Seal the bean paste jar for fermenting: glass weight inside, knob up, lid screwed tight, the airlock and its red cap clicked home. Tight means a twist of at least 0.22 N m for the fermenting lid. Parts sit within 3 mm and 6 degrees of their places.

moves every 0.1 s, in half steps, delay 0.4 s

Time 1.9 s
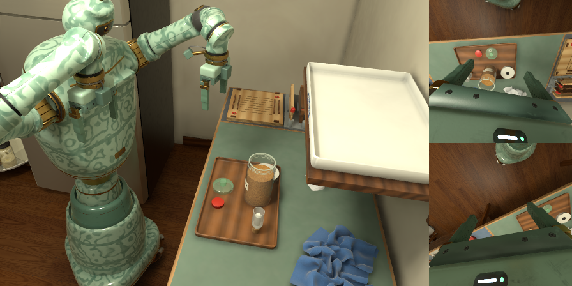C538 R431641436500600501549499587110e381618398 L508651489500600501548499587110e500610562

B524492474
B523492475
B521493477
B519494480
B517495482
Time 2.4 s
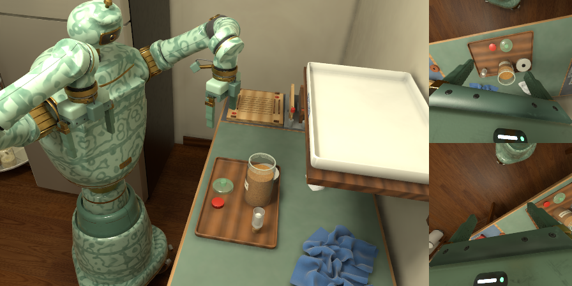C538 R430641420500600501558499581110e376618388 L513651465500600501557499582110e512610538

B514495485
B512496487
B509497490
B506498493
B503499497
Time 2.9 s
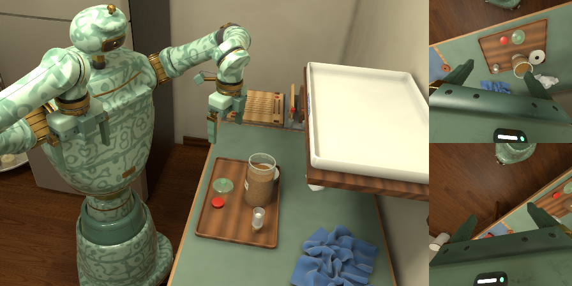C538 R429641409500600501564499576110e372618381 L515651448500600501564499577110e520610519

hold
hold
hold
hold
L498498501
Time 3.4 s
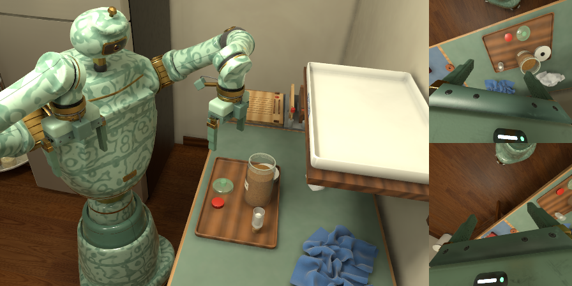C538 R428641405500600501566499575110e370618378 L515651441500600501566499575110e523610511

R498490501e495486504 L498488501e493484504
R497474503e491468510 L497474503e485462507
R495458504499500498500e487452513 L495458504499500498500e480448507
R495448504e489446515 L497446503e478444505
R500448503e493446514 L498446501e481448503
R500454500e495448512 L500454500e484452500
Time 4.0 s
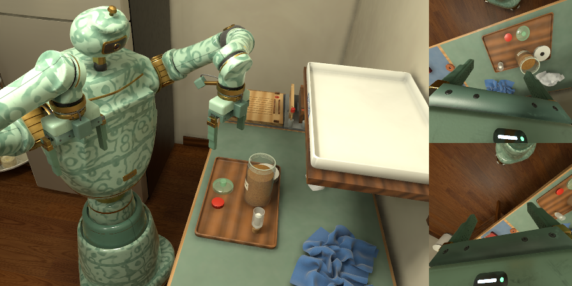C538 R428639405500600501566499575110e370617379 L515649442500600501566499575110e522608512

R500458500e493452511 L500460500e487456500
R500458500e495452509 L500458500e487458500
R500460500e496454508 L500458500e489460499
R500460500e496454508 L502460499e490460498
R502466499e495456507 L502468499e494464499
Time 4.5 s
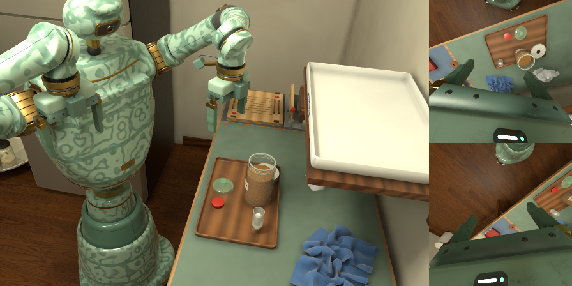C538 R428626406501600500566499575110e367603382 L515636442500600501566499575110e517594513

R502478499500500500500e497468503 L500482500e497474500
R500494500e501486502 L501494502501500502500
hold
hold
R500496500500500500500
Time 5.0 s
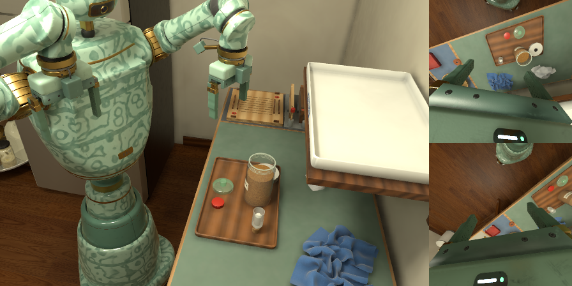C538 R428616406501600500566499575110e366591385 L515626442500600501566499575110e514583513

hold
E506507
E524529
E547557
E564577
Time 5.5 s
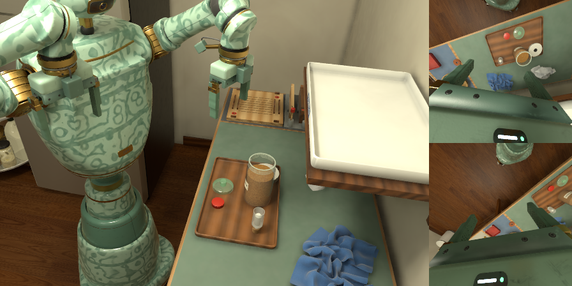C538 R428616405501600501566499575110e366589385 L515626442500600501566499575110e514582512

E563577
R499500503 E545555
hold
hold
R498498501
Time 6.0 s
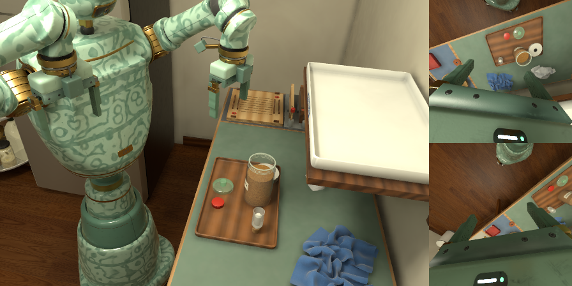C538 R428616405501600501566499575110e366589385 L515626442500600501566499575110e514582512

hold
hold
hold
L502506514500500500460
L504516531500500500460
L506540547497500499460
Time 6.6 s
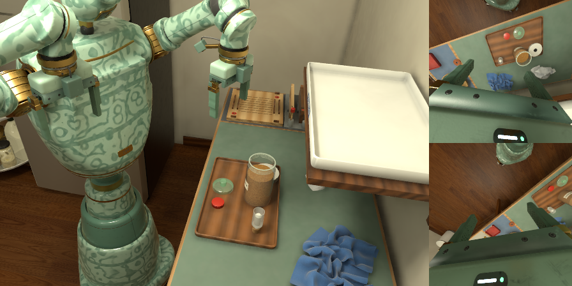C538 R428616406501600501566499575110e366589385 L515626442500600501566499575110e514582512

L507568555499500498486
L507586555500500500500
L506594547
L506598541
L504600537
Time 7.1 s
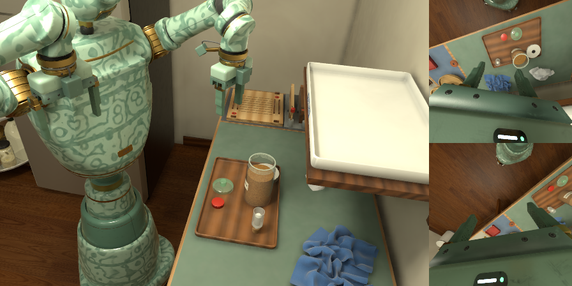C538 R428616406501600501566499575110e366589385 L516633449500600500566499575060e518584519

L505600535
L505602533
L506604530
L506604530
L503604529
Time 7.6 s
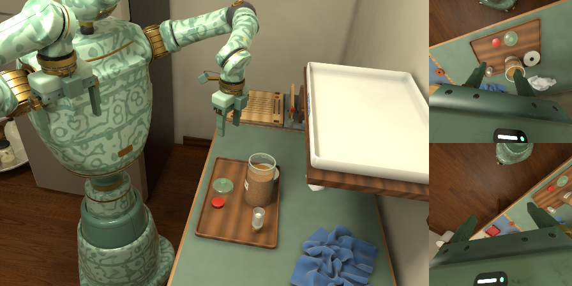C538 R428616406501600501566499575110e366589385 L517659461500600501566500575060e528596531

L504604526497500499500
L503602525
L503602525
L502584516
L503564512
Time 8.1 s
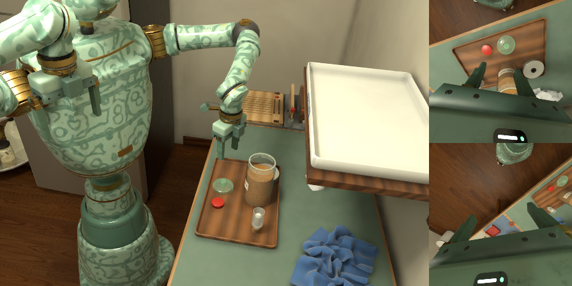C538 R428616406501600501566499575110e366589385 L518687469500600501566500575060e533612537

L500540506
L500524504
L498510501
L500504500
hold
